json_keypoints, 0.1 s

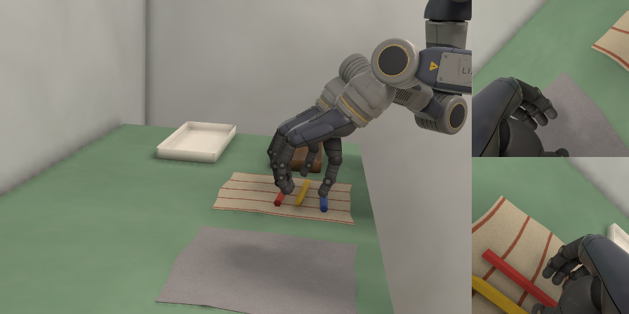R 387 -17 836, 3 0 -100, 100 0 3, 32, tips 16 23 124, 21 70 125, 4 70 125, -13 67 121, -27 68 110. L 356 266 894, 2 -1 -100, -99 17 -2, 38, tips 15 -21 125, 21 -74 125, 4 -73 125, -13 -74 122, -28 -76 109. Base. Camera 362 1134 1176, 12 -96 -27, -99 -14 5
{"right": {"points": [383.6, -16.3, 956.1, 361.3, -16.8, 835.4, 413.3, -16.8, 837.0], "thumb": [15.6, 22.6, 124.4], "index": [21.2, 69.6, 125.0], "middle": [3.9, 69.6, 125.2], "ring": [-12.7, 66.6, 121.4], "little": [-27.4, 67.9, 109.7]}, "left": {"points": [353.5, 266.4, 1013.5, 327.8, 270.5, 892.9, 384.6, 260.8, 894.2], "thumb": [14.7, -20.7, 124.6], "index": [20.6, -73.6, 125.4], "middle": [3.7, -73.0, 125.2], "ring": [-12.7, -73.8, 121.8], "little": [-27.8, -75.7, 109.3]}, "base": [0.0, 0.0, 0.000]}

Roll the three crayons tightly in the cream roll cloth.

{"right": {"points": [342.5, -48.9, 962.7, 317.1, -50.8, 841.9, 375.0, -48.0, 843.6], "thumb": [15.6, 19.8, 123.8], "index": [21.2, 72.6, 125.0], "middle": [3.9, 73.2, 125.2], "ring": [-12.7, 73.8, 121.1], "little": [-27.3, 75.5, 109.7]}, "left": {"points": [346.2, 250.9, 1008.8, 320.5, 255.1, 888.1, 377.3, 245.1, 889.5], "thumb": [14.9, -21.2, 124.7], "index": [20.6, -73.7, 125.3], "middle": [3.8, -72.7, 125.1], "ring": [-12.7, -73.1, 121.6], "little": [-27.0, -76.3, 109.3]}, "base": [0.1, 0.0, 0.000]}
